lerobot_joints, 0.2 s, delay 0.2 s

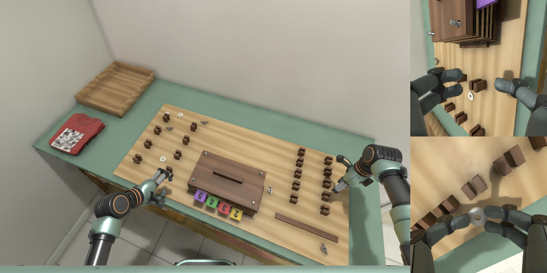R joints 8 38 67 38 -79 42, 427 -530 876, 0 0 -100, 56 -83 0, 17, tips 0 -19 130, 12 15 131, -12 15 131. L joints -23 3 110 37 -53 -42, 418 140 923, 56 -46 -69, -63 30 -71, 40, tips 0 29 130, 12 -28 131, -12 -28 130. Torso joints 889. Base. Head 0 54. Camera 124 -2 1641, 58 0 -81, 0 -100 0
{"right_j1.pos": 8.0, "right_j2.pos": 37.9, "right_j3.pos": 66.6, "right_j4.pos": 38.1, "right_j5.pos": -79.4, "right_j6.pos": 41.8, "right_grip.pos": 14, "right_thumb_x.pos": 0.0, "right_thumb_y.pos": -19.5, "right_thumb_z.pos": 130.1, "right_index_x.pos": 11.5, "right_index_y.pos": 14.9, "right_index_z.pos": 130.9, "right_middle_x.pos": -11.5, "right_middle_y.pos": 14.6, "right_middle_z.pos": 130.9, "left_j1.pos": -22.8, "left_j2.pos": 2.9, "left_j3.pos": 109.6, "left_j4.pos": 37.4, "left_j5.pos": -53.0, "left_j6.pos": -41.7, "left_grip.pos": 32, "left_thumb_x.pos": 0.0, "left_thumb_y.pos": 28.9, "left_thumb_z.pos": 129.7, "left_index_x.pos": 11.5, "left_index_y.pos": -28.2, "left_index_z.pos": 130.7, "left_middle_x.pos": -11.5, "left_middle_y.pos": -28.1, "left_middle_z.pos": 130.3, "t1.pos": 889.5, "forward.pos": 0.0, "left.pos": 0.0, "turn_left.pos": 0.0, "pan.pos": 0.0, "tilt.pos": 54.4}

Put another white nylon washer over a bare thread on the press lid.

{"right_j1.pos": 4.1, "right_j2.pos": 31.0, "right_j3.pos": 84.8, "right_j4.pos": 31.1, "right_j5.pos": -89.5, "right_j6.pos": 47.8, "right_grip.pos": 2, "right_thumb_x.pos": 0.0, "right_thumb_y.pos": -12.8, "right_thumb_z.pos": 126.9, "right_index_x.pos": 11.5, "right_index_y.pos": 9.5, "right_index_z.pos": 128.4, "right_middle_x.pos": -11.5, "right_middle_y.pos": 9.0, "right_middle_z.pos": 128.4, "left_j1.pos": 5.8, "left_j2.pos": -2.3, "left_j3.pos": 88.4, "left_j4.pos": 10.0, "left_j5.pos": -79.9, "left_j6.pos": -32.6, "left_grip.pos": 32, "left_thumb_x.pos": 0.0, "left_thumb_y.pos": 28.7, "left_thumb_z.pos": 129.7, "left_index_x.pos": 11.5, "left_index_y.pos": -28.5, "left_index_z.pos": 130.6, "left_middle_x.pos": -11.5, "left_middle_y.pos": -28.2, "left_middle_z.pos": 130.3, "t1.pos": 889.5, "forward.pos": -0.1, "left.pos": -0.1, "turn_left.pos": 0.0, "pan.pos": 0.1, "tilt.pos": 54.4}
